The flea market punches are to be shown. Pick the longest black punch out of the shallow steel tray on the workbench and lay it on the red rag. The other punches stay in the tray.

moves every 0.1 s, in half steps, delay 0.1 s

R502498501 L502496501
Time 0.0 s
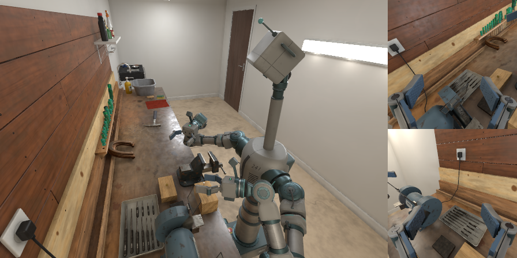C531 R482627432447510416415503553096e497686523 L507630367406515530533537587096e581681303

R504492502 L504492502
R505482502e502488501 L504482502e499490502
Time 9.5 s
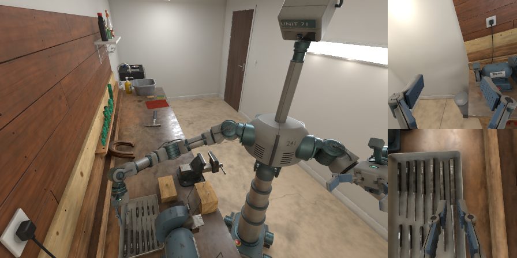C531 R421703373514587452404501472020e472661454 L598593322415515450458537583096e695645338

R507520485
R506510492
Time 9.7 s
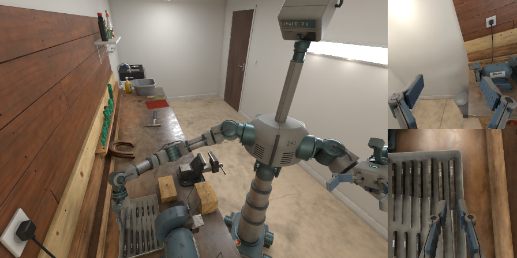C531 R421706371514587452404500472020e473662452 L598592322415515450458537583096e695645338

hold
hold
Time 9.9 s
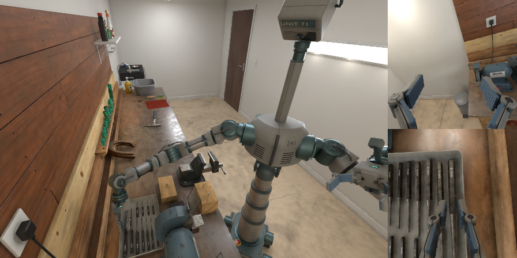C531 R422708370514587452404500472020e473662452 L598593322415515450458537583096e695645338

hold
hold
hold
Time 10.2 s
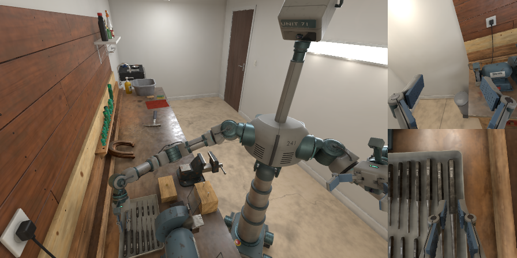C531 R422707370514587452404500472020e473662452 L598592322415515450458537583096e695645337

R505492502
hold
hold
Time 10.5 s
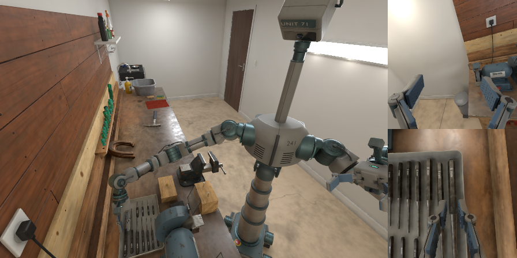C531 R422707371514587452404500472020e473662453 L598593322415515450458537583096e695645337

hold
R504510502
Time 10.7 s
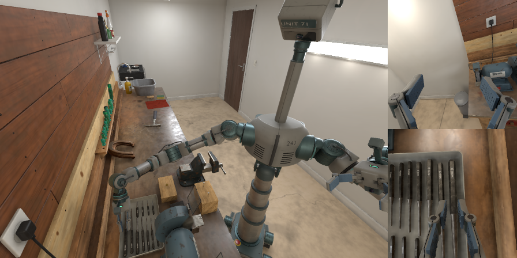C531 R422707371514587452404500472020e473662453 L598592322415515450458537583096e695645337

R501526503500498500500
R501530503
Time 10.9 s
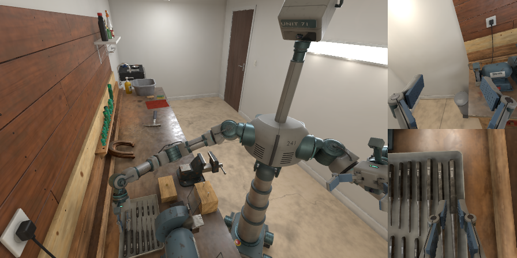C531 R422709371514587452404500472020e473663452 L598592322415515450458537583096e695645337

R502522501
R504514502
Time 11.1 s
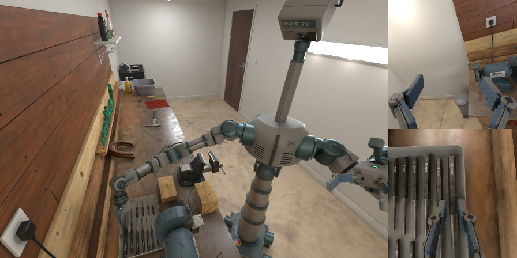C531 R422712371514587452404500471020e474664451 L598592322415515450458537583096e695644337

hold
hold
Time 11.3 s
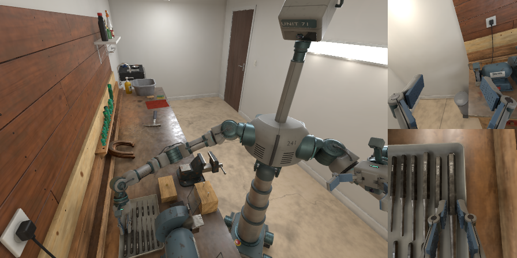C531 R422713371514587452404500471020e474664451 L598592322415515450458537583096e695645337

hold
R504498502500500500480
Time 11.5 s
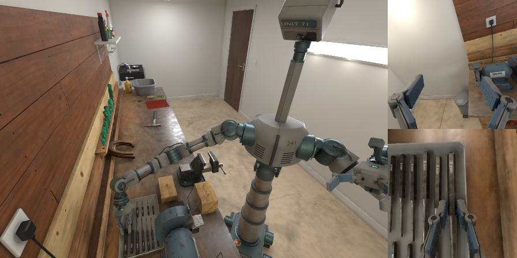C531 R422714371514587452404500471020e474664451 L598593322415515450458537583096e695645337

hold
hold
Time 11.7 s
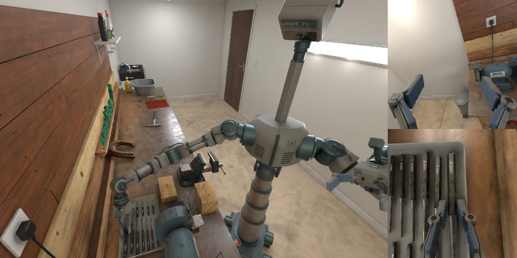C531 R422714371514587452404500471018e474664451 L598592322415515450458537583096e695644337

hold
R502494501
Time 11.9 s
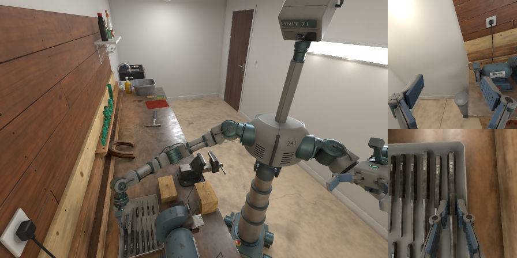C531 R422714371514587452404500471017e474664451 L598592322415515450458537583096e695644337

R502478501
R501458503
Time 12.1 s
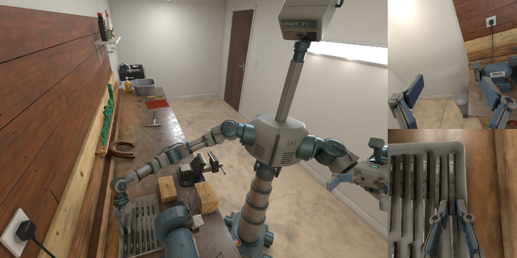C531 R422713371515587452404500471016e474664451 L598593322415515450458537583096e695645337

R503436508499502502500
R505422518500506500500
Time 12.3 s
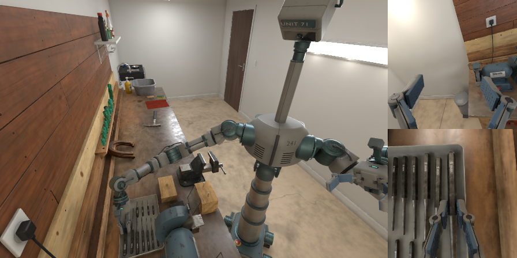C531 R421709371514587452404500472017e473662453 L598593322415515450458537583096e695644337

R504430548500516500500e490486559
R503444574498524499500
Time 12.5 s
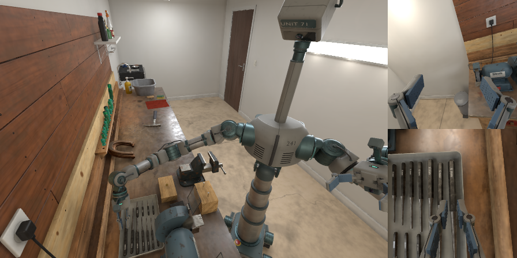C531 R421700374512587452403500475012e471660460 L598592322415515450458537583096e695645337

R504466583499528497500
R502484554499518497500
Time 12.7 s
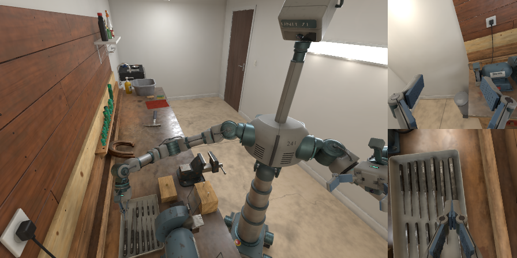C531 R422695382507587451401499485000e471657472 L598593322415515450458537583096e695645337

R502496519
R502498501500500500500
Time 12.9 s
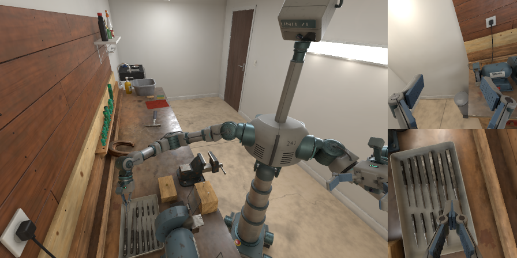C531 R421695387505586450400500491000e471656475 L598592322415515450458537583096e695645337

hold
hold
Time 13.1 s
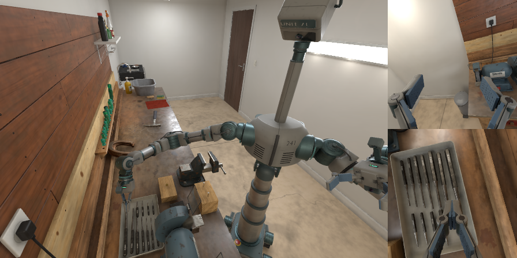C531 R421695387505587450400500491000e471656475 L598593322415515450458537583096e695645337

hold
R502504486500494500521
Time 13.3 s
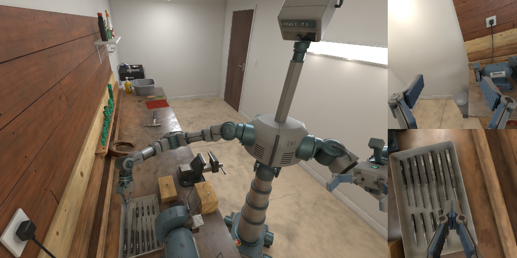C531 R421695387505587450400500490000e471656475 L598593322415515450458537583096e695645337

R501514465500486500500
R499520449500482500500
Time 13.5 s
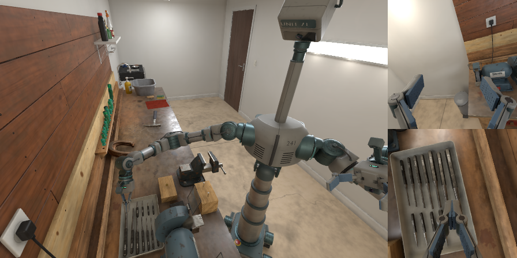C531 R421696384506586450401500487003e471658469 L598592322415515450458537583096e695645337

R501522445500480500500
R504526453499482502500
